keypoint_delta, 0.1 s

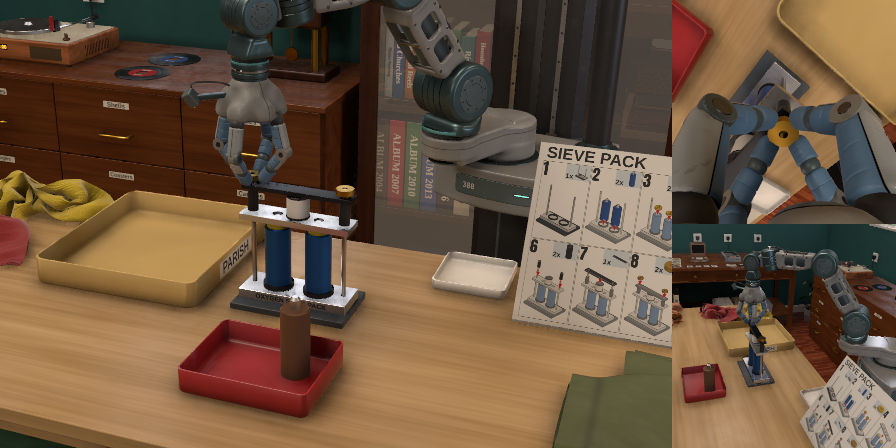R -129 550 1503, 0 100 0, 42 0 91, 22, tips 0 -21 155, 20 0 155, 0 20 155, -20 0 155. Base. Camera 777, 0 39 92, 100 -1 0

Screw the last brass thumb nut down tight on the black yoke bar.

R499500499500501496500501506t500497500i503500500m500503500r497500500 B500500500
